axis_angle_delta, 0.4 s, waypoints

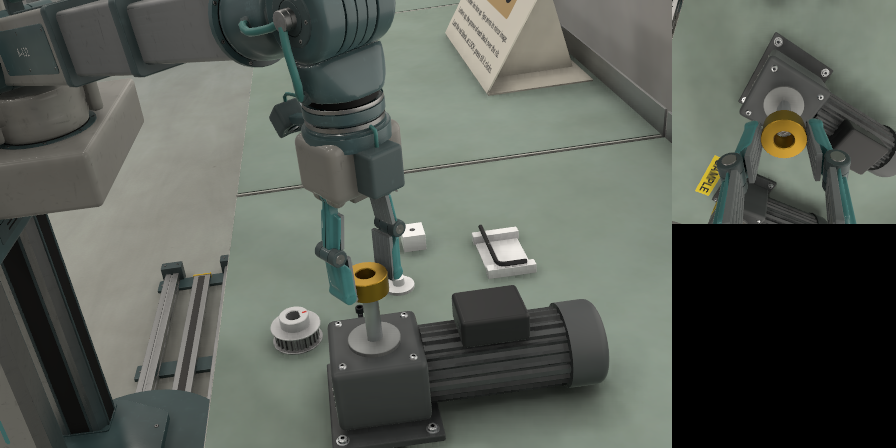R 520 -598 147, 0 0 -100, 82 57 0, 37. Camera 520 -1158 503, -3 88 -48, 99 -4 -13

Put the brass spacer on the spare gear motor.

position: 0.0 0.0 -3.1; gripper: 2.8
